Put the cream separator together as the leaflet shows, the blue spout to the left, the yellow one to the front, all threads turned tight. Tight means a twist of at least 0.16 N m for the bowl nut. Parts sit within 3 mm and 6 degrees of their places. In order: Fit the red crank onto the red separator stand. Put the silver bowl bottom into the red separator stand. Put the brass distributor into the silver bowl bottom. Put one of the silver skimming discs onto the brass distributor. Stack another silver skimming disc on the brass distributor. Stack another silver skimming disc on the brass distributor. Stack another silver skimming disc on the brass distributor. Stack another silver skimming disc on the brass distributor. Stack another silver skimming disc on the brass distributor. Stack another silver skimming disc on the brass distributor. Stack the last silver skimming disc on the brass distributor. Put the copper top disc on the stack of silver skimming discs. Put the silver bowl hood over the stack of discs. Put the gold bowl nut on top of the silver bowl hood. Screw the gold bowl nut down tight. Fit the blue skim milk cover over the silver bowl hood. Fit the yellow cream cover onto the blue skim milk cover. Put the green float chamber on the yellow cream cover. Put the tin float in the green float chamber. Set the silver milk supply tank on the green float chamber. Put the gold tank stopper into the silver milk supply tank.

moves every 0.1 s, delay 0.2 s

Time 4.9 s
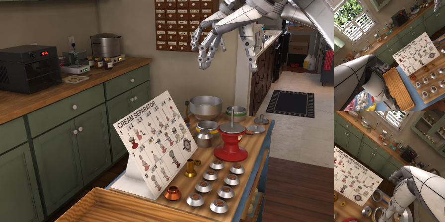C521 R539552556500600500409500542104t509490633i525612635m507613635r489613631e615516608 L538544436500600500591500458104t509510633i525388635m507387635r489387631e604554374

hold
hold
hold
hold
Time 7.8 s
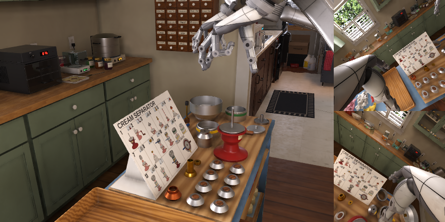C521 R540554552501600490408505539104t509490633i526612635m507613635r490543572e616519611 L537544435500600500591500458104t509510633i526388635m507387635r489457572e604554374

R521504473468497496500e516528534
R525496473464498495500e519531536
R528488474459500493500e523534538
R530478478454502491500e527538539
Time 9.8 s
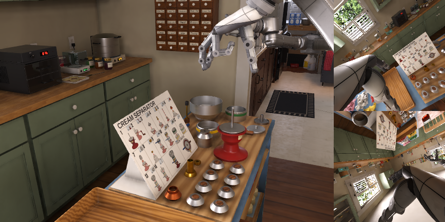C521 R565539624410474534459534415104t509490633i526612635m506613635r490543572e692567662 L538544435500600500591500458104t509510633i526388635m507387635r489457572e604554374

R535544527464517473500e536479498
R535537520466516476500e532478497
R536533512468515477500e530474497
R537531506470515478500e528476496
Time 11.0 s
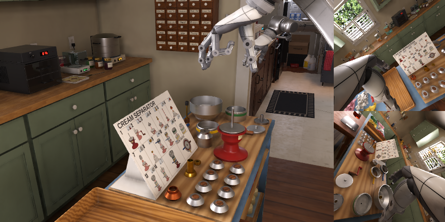C521 R611588643481597518419495442104t509490633i526612635m506613635r490543572e724546660 L537544435500600500591500458104t509510633i526388635m507387635r489457572e605554374

R513503489491503492500e506493497
R509500492494502494500e505496498
R505500495496502496500
hold
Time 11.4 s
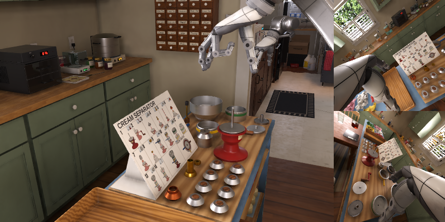C521 R619590638497600503414499448104t509490633i526612635m506613635r490543572e727542658 L537544435500600500591500458104t509510633i526388635m507387635r489457572e604554374

hold
hold
hold
R499501497
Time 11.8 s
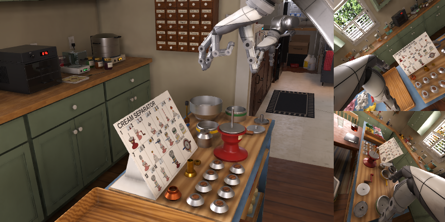C521 R621590637500600500413500450104t509490633i526612635m506613635r490543572e727542658 L537544435500600500591500458104t509510633i526388635m507387635r489457572e605554374

R499501496
R499500496
hold
hold
R498502496t500502501i500499500 L501503500t500498501i500501500
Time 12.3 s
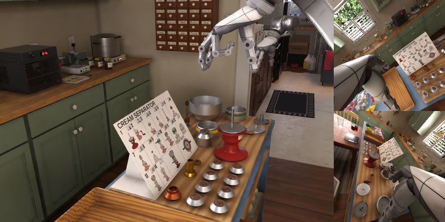C521 R621590637500600500414500450104t509490633i526612635m506613635r490543572e727542658 L537544435500600500591500458104t509510633i526388635m507387635r489457572e605554374

R494511491500504500500t501506501i500496501m500496500 L501512508500503500500t501494501i500504501m500504500
R488521485500508500500t501509501i500493500m500493500 L502522517500507500500t501491501i500508501m500507500
R482531479500512500500t502510500i500490500m500490500 L502532526500511500500t502490500i500510500m500510500
R478537474501515500500t501507500i500490500m500489500 L503539532501513500500t501493500i500511500m500511500
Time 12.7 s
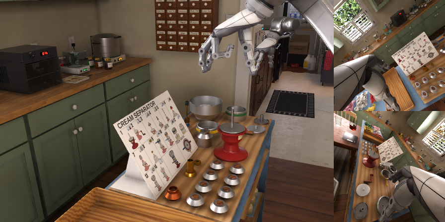C521 R620593635500600500412500453101t509493634i526610635m506611635r490543572e726544659 L538547438500600500590500456101t509507634i526390635m506389635r489457572e604555374

R477540471501517501500i500490500m500489500 L504543534501514500500i500509499m500511500
R477540470500517501500t500502499i500490500m500489500 L504543534501514500500t500498499i500509500m500511500
R478540469500516501500t501506500i500489500m500489500 L504543534501514500500t501495500i500510500m500511500
R478540470501516501500t501509500i500489500m500489500 L504542535502514500500t501491500i500511500m500511500
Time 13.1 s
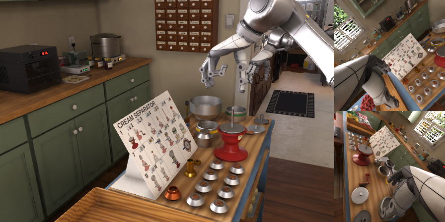C521 R611608625501600500404501473079t511502634i526596636m506597635r490543572e717561661 L538563452501600499580499440078t511498634i526404635m506403635r489457572e603560375

R478540470501517501500t502510500i500489500m500489500 L504542535502514501500t502490500i500511500m500511500e485512511
R477540470500517501500t502510500i500489500m500489500 L504542534501514501500t502491500i500505500m500506500e480516517
R477540470500517501500t502510500i500489500m500489500 L504543535501514500500t502490500i500505500m500505500
R477541471501517500500t502510500i500489500m500489500 L504542535501514500500t502490500i500504500m500504500
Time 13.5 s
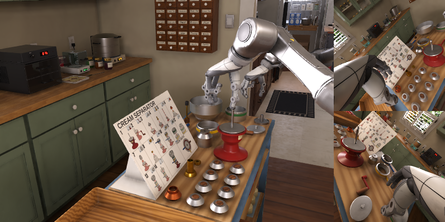C521 R602624613500600500400500497055t512511634i526582636m506583635r490543572e703587657 L539580467500600499567499425056t512489634i526417635m506417635r489457572e600565377

R478542471501517500500t502510500i500494500m500495500 L504541534501513501500t500493499i500506499m500505499r500500499
R478541472501516500500t502510500i500496500m500495500 L504538531502512501500t500501500i500501500m500501500r500499500
R480539473501516501500t500501500m500499500 L503531525502510501500t500500501r500499500
R481536474501515501500t500509498i499493498m500493498r500500498 L502523517501508500500t500496500i500501500m500502500
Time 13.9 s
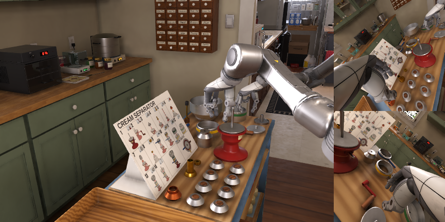C521 R592640601500600499402500521032t514524634i526571636m506572635r490543572e689609644 L540597482500600499551499414040t514478634i526422635m506422635r489457571e593574384

R485529479501512500500t500501500i500499500m500499500r499500500 L502512509t501481496i499509498m500509497r500500497
R489522485501508500500t501504500 Lt500497499i500501500m501500500r500501500
R495512491501504500500i500502500m500501500r500500501 Lt499503501i500497501
Rt501515496i499493498m500493497r500500498 Lt498509502m500494502
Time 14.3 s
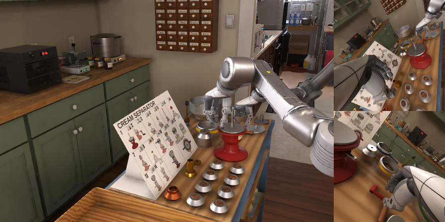C521 R585653592500600500408500539022t515529634i525567635m506568635r489543571e680623629 L541605489501600500543499410027t515470633i525427634m506427634r489456570e589581390

Rt500501500i500501500m500501500r501500500
R500501499t500503500i500500501m500500501
R500501499t499494502i501505501m500504502r500500501
Rm500502501
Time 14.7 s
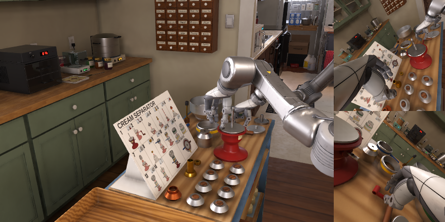C521 R584655591500600500409500541014t516536633i525566635m507567634r489543571e679626626 L541605489500600500543500410039t514477634i525421636m507421635r489457571e589581390

L500502496
R501501499 L500502495
hold
hold
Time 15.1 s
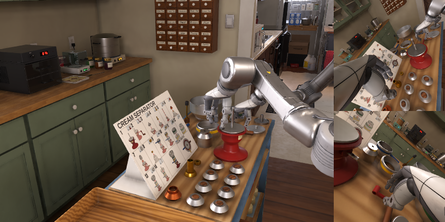C521 R584655591500600501409500541022t515532634i526570635m507570635r489543571e679626626 L541605489500600500543500410040t514477634i525421636m507421635r489457571e590581390

R501502499
R501509500499501501500
R501517501
R500518500
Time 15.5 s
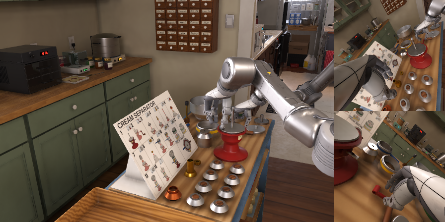C521 R585656591500600500409500541022t515532634i526570635m507570636r489543571e679626626 L540605489500600500543500410040t514477634i525421636m507421635r489457571e590581389

R500514499
R500511498
R501508498
R501505499
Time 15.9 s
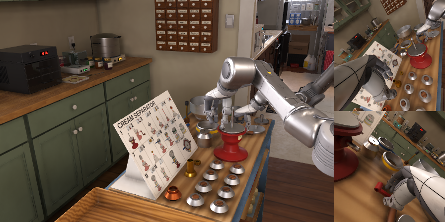C521 R584663592500600500409500542022t515532634i526570635m507570636r489543571e682628624 L541605489500600500543500410040t514477634i525421636m507421635r489457571e590581389

hold
hold
hold
R500500498501500499500t501503500i500497500m500496500
Rt501505500i500496500m500495500
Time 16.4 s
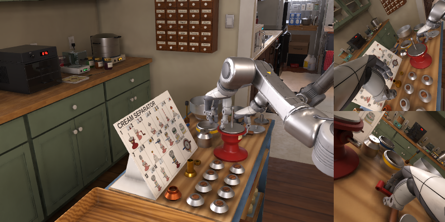C521 R585664592499600499409500542022t515532634i526570635m507570636r489543571e683628624 L540605489500600500543500410040t514477634i525421636m507421635r489457571e590581389

Ri500496500m500494500
Rt501504500i500495500m500494500
Rt501503500i500495500m500494499
Rt500503500i500495500m500494499
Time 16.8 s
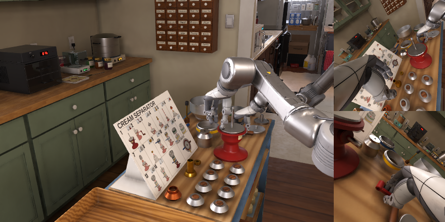C521 R585664592500600500409500542013t516536634i526566635m507564636r489543571e682628624 L540605489500600500543500410040t514477634i525421636m507421635r489457571e590581389

Rt501503500i500495500m500500499
Rt500499500i500495500m500501500
Rt500504499i499498499m500497499
Rt501514495i498494497m500492497r500500498
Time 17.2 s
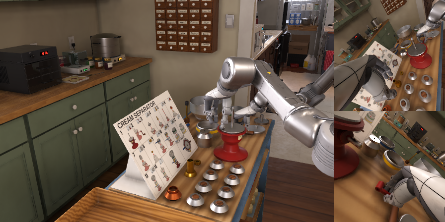C521 R585664592500600500409500541007t516538634i526561636m507561635r489543571e682628624 L540605489500600500543500410040t514477634i525421636m507421635r489457571e590581389

Rt503524491i497491496m499488495r500500497
R500499498t503526489i497489495m499488494r500500497
R499492497500498500500t502524490r500500497
R498485496500495500500t502524490i498488495r500500497
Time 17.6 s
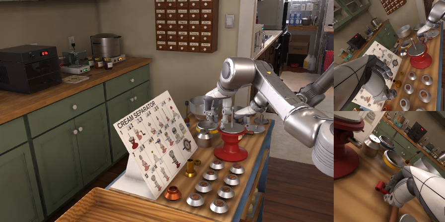C521 R585664592500600500409500542004t517540634i525560635m507560635r489543569e682628624 L540605489500600500543500410040t514477634i525421636m507421635r489457571e590581389

R497486494500491500500t502523490r500500497
R497492491500486500500t502523490r500501497e501487517
R496498489500484500500t502523490r500501497e502486518
R495501489500483500500t502523490r500501497
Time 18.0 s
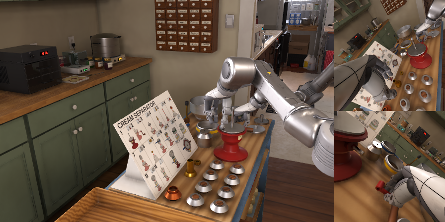C521 R584659590500600500405500533003t517540634i526560635m507559635r489544565e680626626 L540605489500600500543500410040t514477634i525421636m507421635r489457571e590581389

R495503489500483500500t502523491r500501497
R495503490500483500500t502523491
R497504491499486500500t502523491r500501498
R498503493499489500500t502523491r500502499
